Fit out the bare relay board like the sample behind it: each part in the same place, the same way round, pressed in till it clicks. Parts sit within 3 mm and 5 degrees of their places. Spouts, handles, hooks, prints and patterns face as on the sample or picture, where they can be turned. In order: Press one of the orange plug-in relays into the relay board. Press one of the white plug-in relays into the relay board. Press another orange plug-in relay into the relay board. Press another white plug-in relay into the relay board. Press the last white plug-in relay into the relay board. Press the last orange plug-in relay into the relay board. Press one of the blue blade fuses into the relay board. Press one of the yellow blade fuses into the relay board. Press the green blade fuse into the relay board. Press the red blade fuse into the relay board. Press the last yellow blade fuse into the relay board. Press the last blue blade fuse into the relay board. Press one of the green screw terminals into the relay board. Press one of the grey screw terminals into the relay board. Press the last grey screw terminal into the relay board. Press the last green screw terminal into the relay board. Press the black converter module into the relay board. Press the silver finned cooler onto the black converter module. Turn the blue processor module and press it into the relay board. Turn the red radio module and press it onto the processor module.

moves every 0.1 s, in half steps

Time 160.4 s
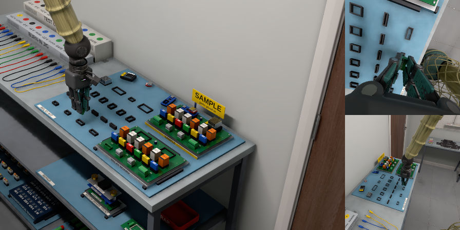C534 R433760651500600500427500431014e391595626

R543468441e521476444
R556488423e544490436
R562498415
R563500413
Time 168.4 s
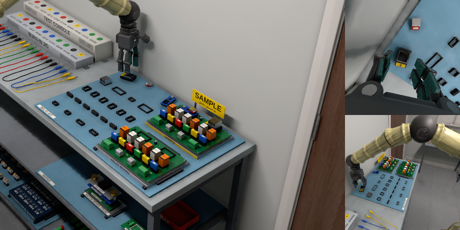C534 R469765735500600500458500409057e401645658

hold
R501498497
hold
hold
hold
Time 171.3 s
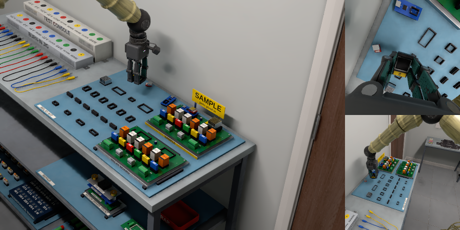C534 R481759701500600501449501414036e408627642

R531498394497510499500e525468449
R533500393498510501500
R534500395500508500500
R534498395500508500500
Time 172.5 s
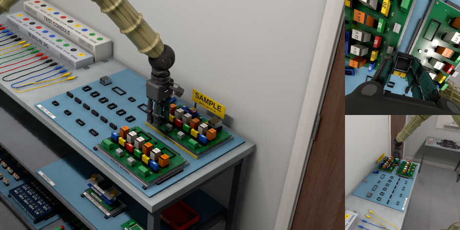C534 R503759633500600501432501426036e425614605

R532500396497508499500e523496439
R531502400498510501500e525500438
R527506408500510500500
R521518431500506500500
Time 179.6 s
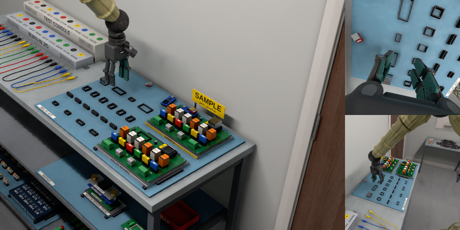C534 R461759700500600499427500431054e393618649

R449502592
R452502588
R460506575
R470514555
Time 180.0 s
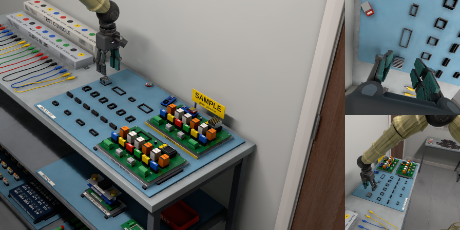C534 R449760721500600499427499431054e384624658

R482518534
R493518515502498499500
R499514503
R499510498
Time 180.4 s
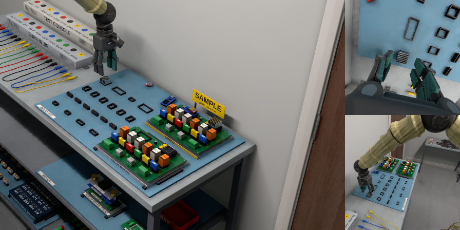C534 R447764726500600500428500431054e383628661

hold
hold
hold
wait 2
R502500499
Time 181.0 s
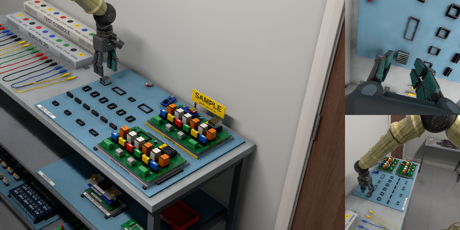C534 R447764726500600500428500431054e384628661

hold
hold
R499500498
hold
hold
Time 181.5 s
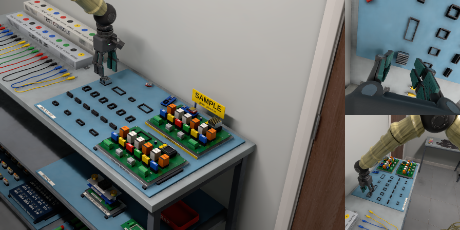C534 R447765726500600500428500431054e384628661

R500520500
R498540501
R498548501
R500540500
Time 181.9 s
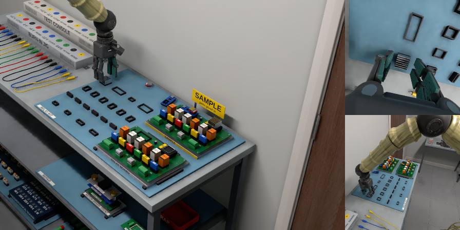C534 R447772726500600500428500431054e385633663

R499524498
R499512498
hold
hold
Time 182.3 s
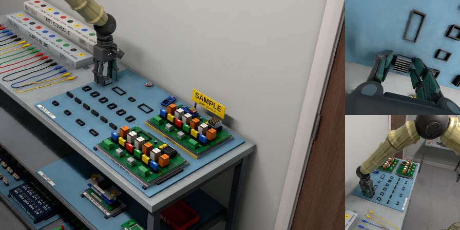C534 R447775726500600500428500431054e386635663

R498500501500500500460
R498500501500500500460
R500498500500500500460
R500498500500500500467
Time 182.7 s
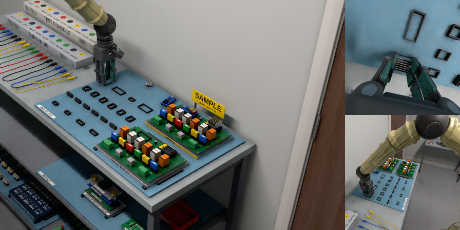C534 R447775726500600500428500431033e386635663

R499496498
R499478498
R500454500
R502434495
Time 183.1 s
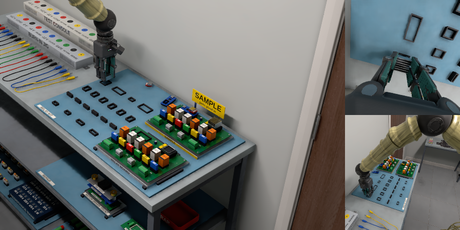C534 R447769725500600500428500431033e385632662

R507428485
R520444461
R535466435
R547486416e541466452
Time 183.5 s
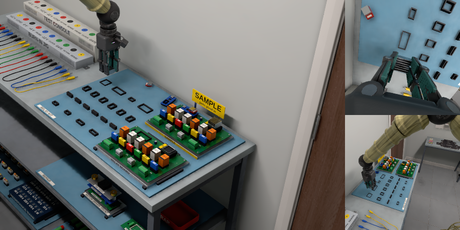C534 R452758715500600500428501431033e385622656

R552496406
R553500401
R550500400
R551498402
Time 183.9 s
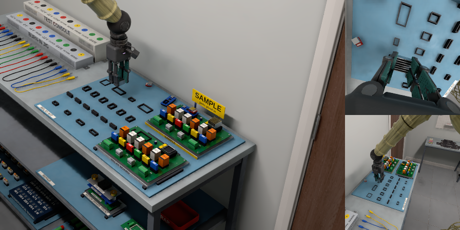C534 R464758694500600500428500431033e396616645

R553498403
R553500401
R551500402
R551498402
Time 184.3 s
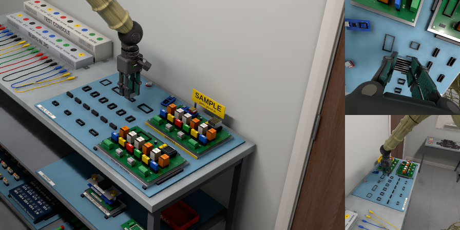C534 R476758673500600500428500431033e405613633

R551498404
R553500401
R553500401e543496434
R551498402e542498432
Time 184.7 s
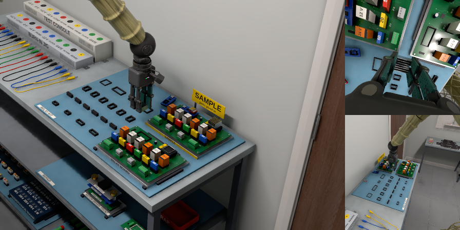C534 R487758652500600500428500431033e414611620

R551498402
R551498402
R551500404
R551500404
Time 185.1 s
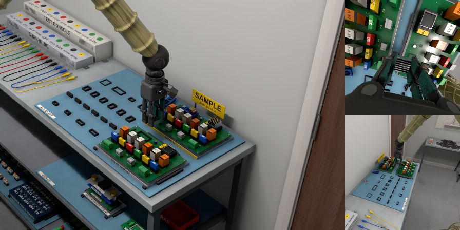C534 R499758631500600500428501431033e422611606

R551498404
R548498407
R545500415
R536504433
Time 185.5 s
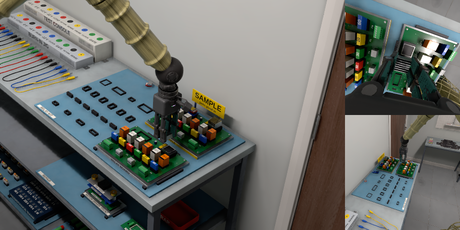C534 R509759612500600501428501431033e429613593

R526506453
R512510475498500501500
R504512492
R498510501
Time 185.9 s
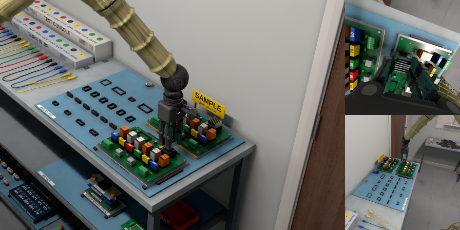C534 R512761607500600500428500431033e432616589

R498506501
R498502501
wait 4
R498498501
R496498501
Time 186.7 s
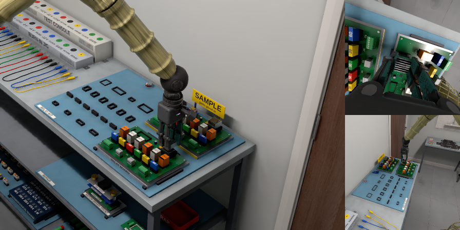C534 R512762607500600500428500431033e433616589

hold
hold
hold
R499510503
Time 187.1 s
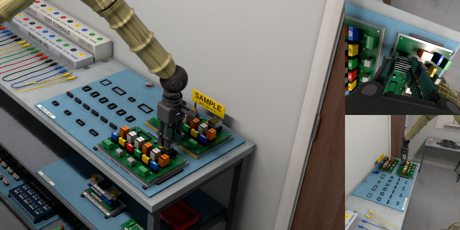C534 R512762608500600500428500431033e432616589

R499522503500502500500
R499520504
R500510506
R495504504
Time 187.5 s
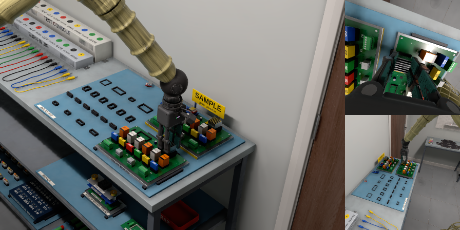C534 R512765608500600500427500432033e434619591

R492504501e502498489
R494506496e504498486
R498506494
R501506497
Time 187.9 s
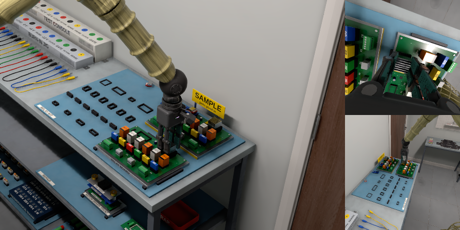C534 R512766608500600500427500432033e434618589

R505506502
R501510504
R499514503
R496524501
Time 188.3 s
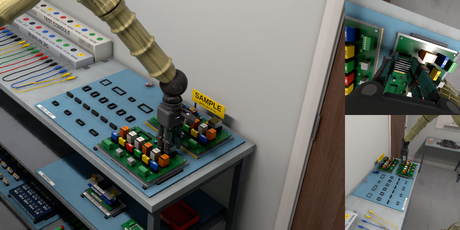C534 R512766608500600500427500432033e434619589

R498534501
R498544501
R498552501
R498554501
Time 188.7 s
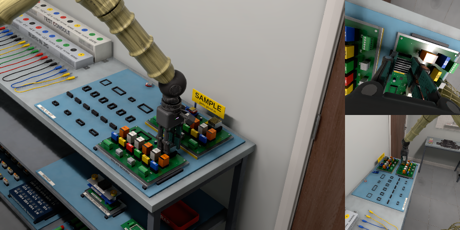C534 R512767608501600500427501432034e435620590

hold
hold
hold
R498518501
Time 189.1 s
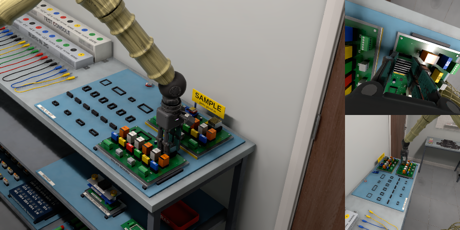C534 R512767608501600500427501432033e435621590

R498500501
R498494501
hold
hold
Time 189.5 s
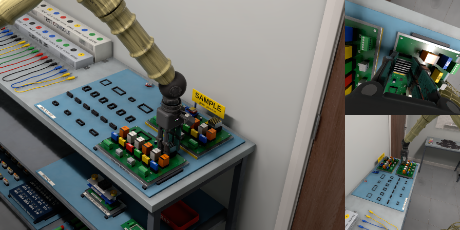C534 R512767608501600500427500432033e434619590

R499494503501498502510
R498494501501498502508
R498496501501500502500
hold
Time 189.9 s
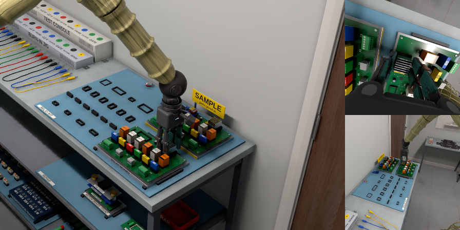C534 R512767608500600500427500431041e434619590

R498490501
R498474501
R498464513500498500500
R498468532500492500500
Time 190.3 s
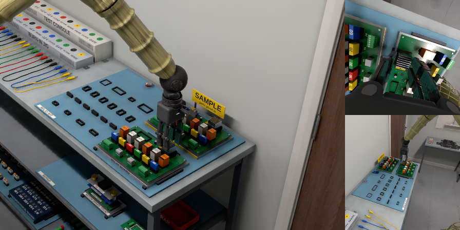C534 R512761610500600500428500431041e433617590

R499480551500476500509
R500492566500456500500
R500498580500440500500
R500498597500434500500
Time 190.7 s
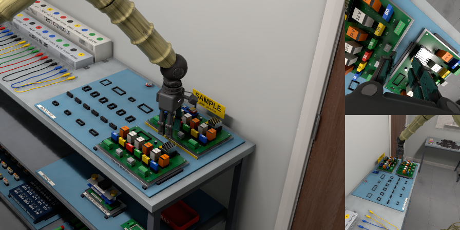C534 R512760625500600500456500410041e432617593

R498498611500432500500
R497500613500432500500
R499500613501434502500
R500500610503434501500e514538523
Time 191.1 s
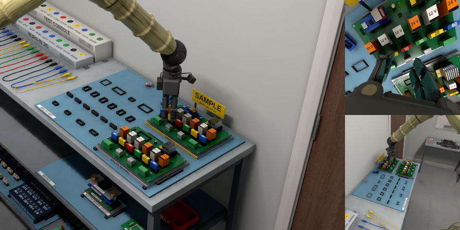C534 R511759649500600499505499400050e434623600

R500500610502432499500e514540523
R500500610502432499500
R499500613502434499500
R498500611502434499500
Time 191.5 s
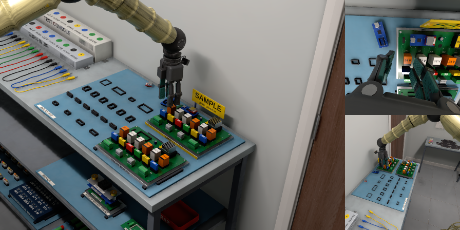C534 R511759673500600500553500415050e436633607

R499502600500432500500
R500502578500434500500
R499506559503448501500
R498510549
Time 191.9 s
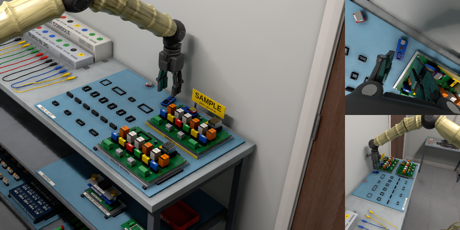C534 R511760689499600500583500444050e437643614

R499516539502494499500
R497518522
R499516504
R501508497
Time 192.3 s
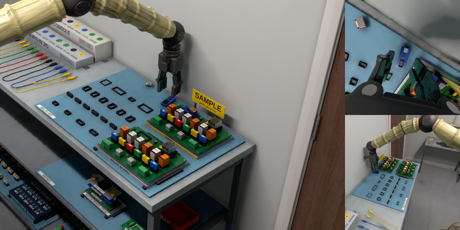C534 R511764693500600500583500445050e437648618

R499504498
R498502501
hold
hold
hold
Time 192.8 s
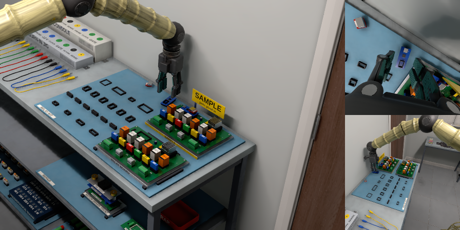C534 R511764693500600500583501445050e437648618

hold
hold
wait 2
R502522499500500500494
R503542501
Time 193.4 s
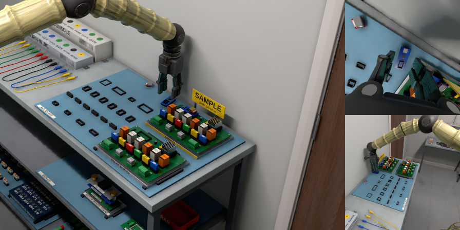C534 R511767693500600500583501445044e438650618

R501550502
R500540500
R497526499
R497512499499500498460
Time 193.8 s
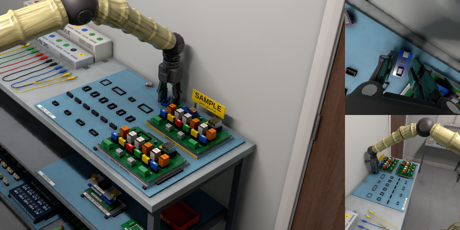C534 R511775693500600500583501445041e439656620

R499502503499500498460
R499500503500500500468
hold
R499496498
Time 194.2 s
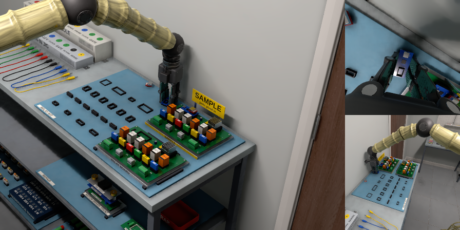C534 R511775693500600500583500445029e438656620

R499478498
R498454501
R496432495
R492428484500498500500
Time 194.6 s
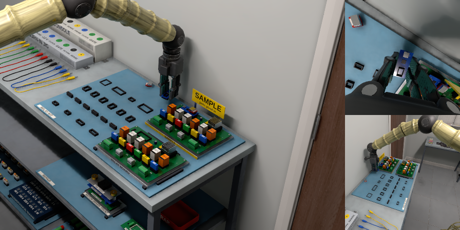C534 R511765692500600500583500445029e437650618

R487444469500482500500
R482468449498464501500e509454442
R474488426499450503500e515454421
R468496407501440502500e518452405
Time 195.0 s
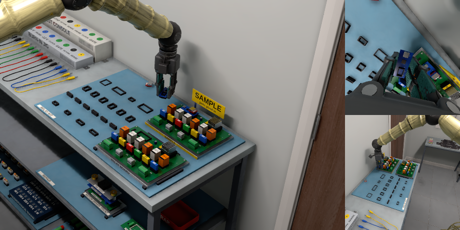C534 R508759682500600500594500466029e439638606

R462496397501436502500
R461496395499436503500
R461498395499434503500
R463500394499434503500
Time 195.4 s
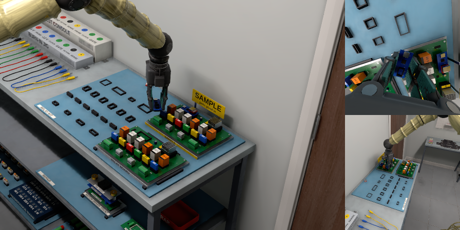C534 R499759656500600501598500520029e441629584

R464500396500434500500
R463498400498436501500e504488389
R470502419499440503500e505500403
R479506440499448503500e504508427
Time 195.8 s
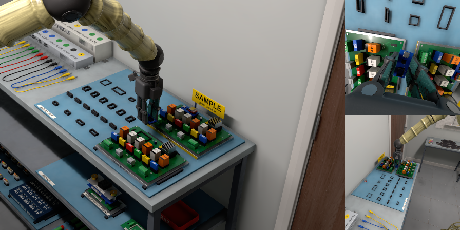C534 R493759639500600501582500558029e442626561

R484518455498468501500e504508452
R485526463e503508473
R492526477e504508492
R495520493500500500500
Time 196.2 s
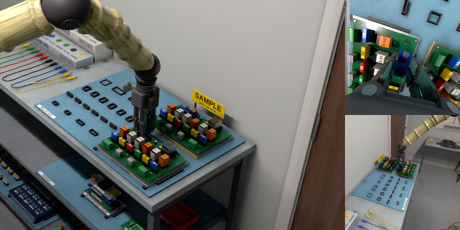C534 R490765630500600500573500569029e443628553

R498514501
hold
R500502500
hold
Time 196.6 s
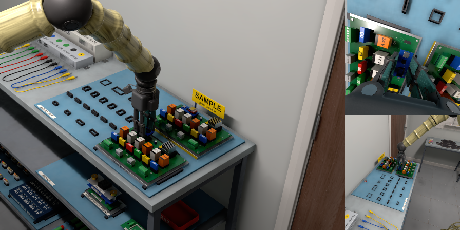C534 R490766630500600500573500569029e444628554

hold
hold
R497510499
R499522498500502500500
R499522496
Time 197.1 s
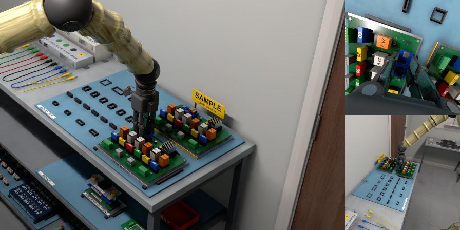C534 R490769630500600500573500568029e444630555

R501512496
R501506497
R504506501
R501508504
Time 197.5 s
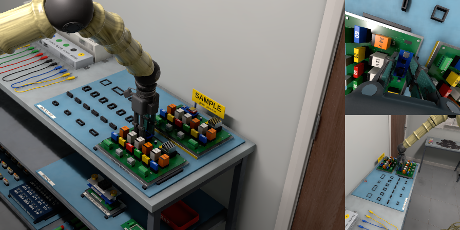C534 R491769630499600500573500568029e445630555

R498508507
R495508504
R494508500
R497514499
